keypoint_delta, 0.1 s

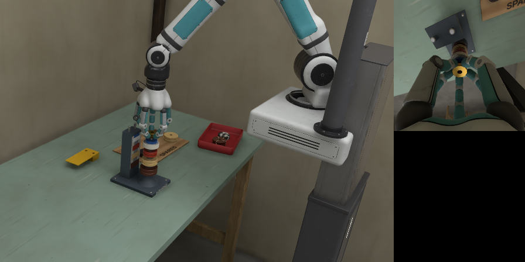R -73 593 1278, 0 100 0, 98 0 -20, 26, tips 0 -19 146, 20 -6 147, 13 18 146, -13 17 146, -20 -6 147. Camera 789, 5 41 91, 99 -12 0

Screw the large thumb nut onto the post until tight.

R500503500515500497486500502t500512494i483507490m490483490r510484490l517507490
